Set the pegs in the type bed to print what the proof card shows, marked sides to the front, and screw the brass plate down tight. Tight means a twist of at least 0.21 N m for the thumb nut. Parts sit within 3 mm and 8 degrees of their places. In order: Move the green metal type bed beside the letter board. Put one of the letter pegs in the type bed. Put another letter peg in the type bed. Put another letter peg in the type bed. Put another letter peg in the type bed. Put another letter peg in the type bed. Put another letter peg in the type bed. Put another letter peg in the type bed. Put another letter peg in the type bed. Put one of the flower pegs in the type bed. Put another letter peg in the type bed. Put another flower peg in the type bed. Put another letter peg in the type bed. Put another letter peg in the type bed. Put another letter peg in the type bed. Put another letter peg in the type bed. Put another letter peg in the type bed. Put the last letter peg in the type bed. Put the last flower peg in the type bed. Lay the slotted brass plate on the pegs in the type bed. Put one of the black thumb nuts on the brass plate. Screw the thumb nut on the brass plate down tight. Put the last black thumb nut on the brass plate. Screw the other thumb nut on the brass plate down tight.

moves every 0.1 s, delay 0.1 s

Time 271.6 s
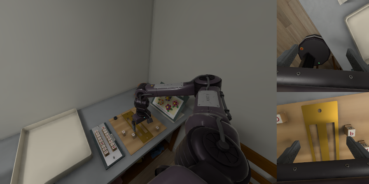C536 R506653361500600500416500445106e571558336 L382598242500600500501500600110e404508172

R494499506
R489499513500499502500
R485499519500498503500
R484502521500499503500
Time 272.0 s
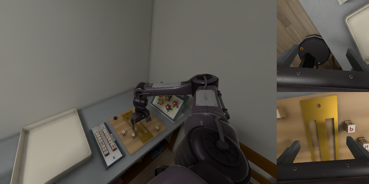C536 R503653366498600499417498444106e566558339 L382598243500600500501500600110e404508172

R485506520500499503500
R490512514e482499507 Le499501503
R495516506
R499518501
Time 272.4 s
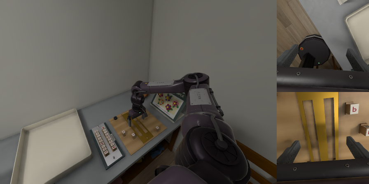C536 R498658373495600499418495443106e560558341 L382598242500600500501500600110e404508172

R501518499
R501514499
R500509499
hold
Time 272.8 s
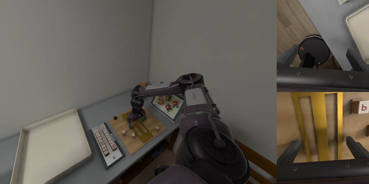C536 R497665373495600499418495443106e558560342 L382598242500600500501500600110e404508172

hold
R500499499500500500460
R500499499500500500460
R500499499500500500460
hold
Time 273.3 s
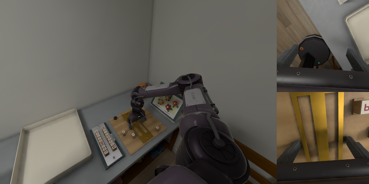C536 R497666373495600499418495443106e557560342 L382598242500600500501500600110e404508172

hold
R501499499500500500460
R500499499500500500490
R500499499500500500490
R500499499500500500490
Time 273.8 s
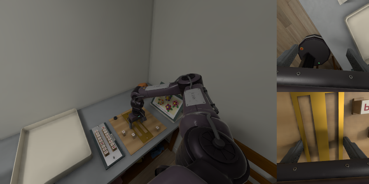C536 R497666373495600499418495443089e557560342 L382598242500600500501500600110e404508172

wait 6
R500498498
hold
hold
hold
R500491498
R500482498501500498500
R500467499501500497500
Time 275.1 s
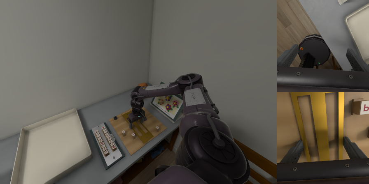C536 R497665373495600499418495443089e558559342 L382598242500600500501500600110e404508172

R499457498501500496500
R493464495
R484479491
R469490484500499499500e474492507
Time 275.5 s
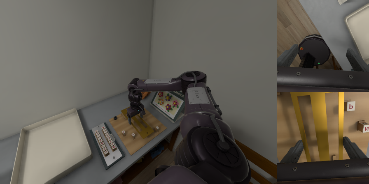C536 R496650373500600500418500443089e559556342 L382598242500600500501500600110e404508172

R456495478
R450497472501499500500
R448498467
R448498465500499501500
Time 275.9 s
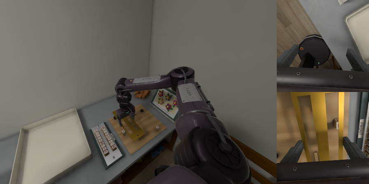C536 R479647364501600500418501443089e545553345 L382597242500600500501500600110e405508171

R450498463
R454498463e453499497
R459500466500499500500
R470507475
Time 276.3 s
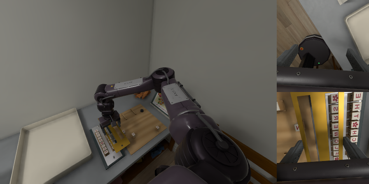C536 R457649349500600500418500442089e526555345 L382598242500600500501500600110e404508172

R482513483
R493511492
R500507498
R502502500
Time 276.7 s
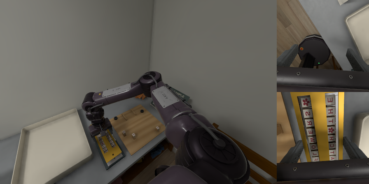C536 R447655341501600500419501442089e516559344 L382599242500600500501500600110e405509172

hold
hold
hold
hold
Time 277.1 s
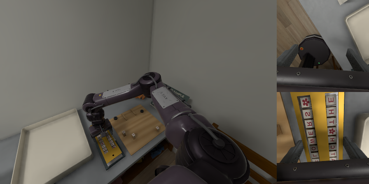C536 R447655341500600500419500441089e516559344 L382599242500600500501500600110e404509172

R502499499
R502501499
R502503499
R501503500
R501502499
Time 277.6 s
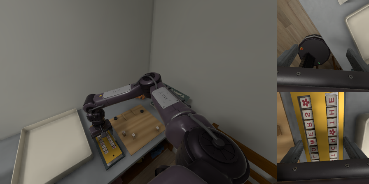C536 R447657341500600500419500442089e516559344 L382599242500600500501500600110e404509172

R501502499
R501502499
R501501500
R501501499
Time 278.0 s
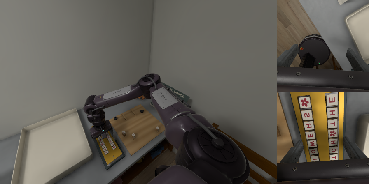C536 R448659341500600500419500441089e515560344 L382599242500600500501500600110e404509172

R500502499
R500503499
R501503499
R501504499499499500500
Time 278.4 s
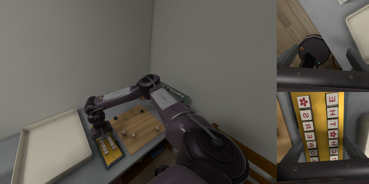C536 R447660342500600501419500442089e515561343 L382599242500600500501500600110e404509172

R501504499
R501503499
R501502499
R501502499
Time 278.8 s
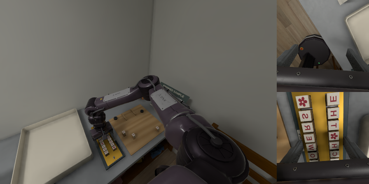C536 R448663341500600499419500442089e515563343 L382599242500600500501500600110e404509172

hold
hold
hold
R500500499501500501512
hold
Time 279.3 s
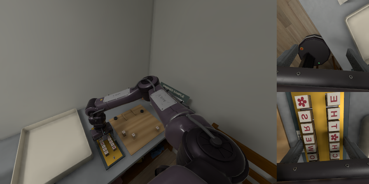C536 R448663341500600499419500441089e515563343 L382599242500600500501500600110e404509172

hold
hold
hold
hold
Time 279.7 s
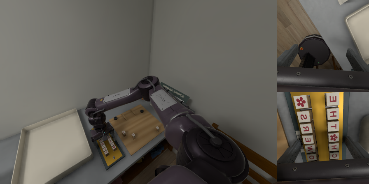C536 R447663341500600500419500441101e515563343 L382599242500600500501500600110e404509172

R502496500
R502490500
R501480501500498500460e499488501
R501468504500494500460
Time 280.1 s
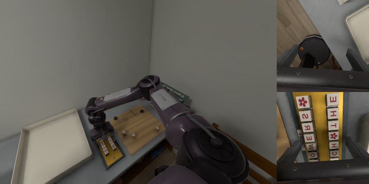C536 R447659342500600500420500440101e516560344 L382598242500600500501500600110e404508172

R503466511500487499460
R505478520500476499500
R506490529500467500500
R506497535500461500500e498491499
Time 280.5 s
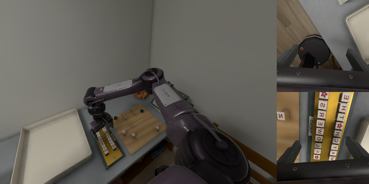C535 R449648350500600500444500417101e518553344 L382598242500600500501500600110e404508172

R507499538500457500500e495490498
R507499538501455500500e492491497
R507499537501455500460
R506498537500455500467
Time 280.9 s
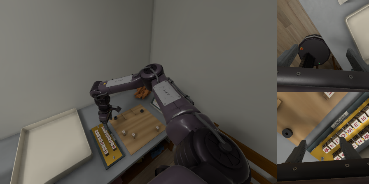C536 R452648367500600500508500400061e516549343 L382598242500600500501500600110e405508172

R506498538500455500500
R507500538501456500500e486509497
R507503535501459500500e485516497
R506508529500464500500e481519496
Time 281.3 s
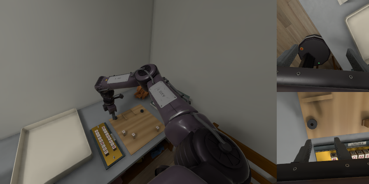C536 R455649384500600500567500425041e511552342 L382598242500600500501500600110e404508172

R504509521500473500500e481517495
R503508511501485500500e487514495
R502505504501493500500
hold
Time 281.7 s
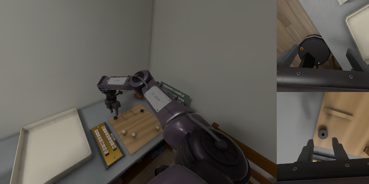C536 R456653390500600500584500446041e507557341 L382598242500600500501500600110e405508171

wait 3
R501499499
hold
R501501498500498501500
R502504498500495500500
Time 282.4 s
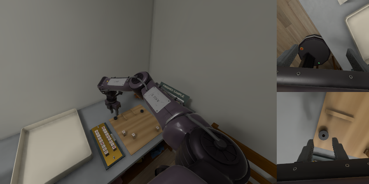C536 R456653390500600500585500447041e507557341 L382598242500600500501500600110e404508172

R502508499500493500500
R502511499500492500500
R502515498500493500500e492515496
R501517498500495500500e491517495
